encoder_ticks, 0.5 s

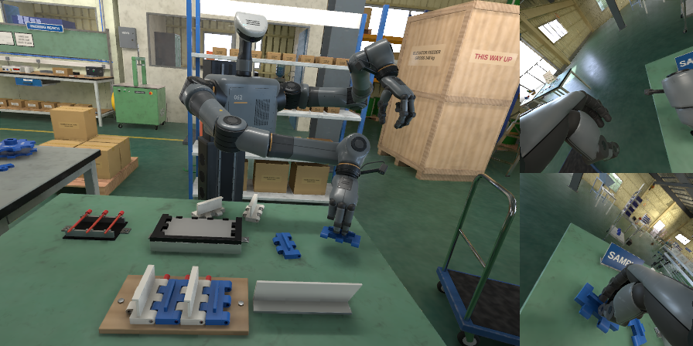R joints 72 19 -69 66 38 -102 113, 689 -55 72, 2 -3 -100, 56 -83 4, 1, tips 17 39 123, 24 56 125, 6 56 125, -13 42 57. L joints 67 70 -36 114 70 -92 53, 597 208 326, 0 0 -100, -100 0 0, 38, tips 17 -20 124, 26 -74 125, 6 -74 125, -13 -40 67. Torso joints 636. Base. Camera 1086 -622 458, -76 55 -36, 56 83 8
2865,2263,1267,2799,2476,889,3328,1,17,39,123,24,56,125,6,56,125,-13,42,57,2808,2843,1633,3346,2840,1005,2656,38,17,-20,124,26,-74,125,6,-74,125,-13,-40,67,636,0,0,2048

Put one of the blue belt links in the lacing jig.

2781,2477,1269,3104,2445,965,3210,0,19,57,117,23,47,121,6,47,120,-13,41,57,2806,2844,1633,3348,2839,1006,2657,38,17,-19,124,26,-75,124,6,-74,125,-13,-40,66,637,0,0,2048
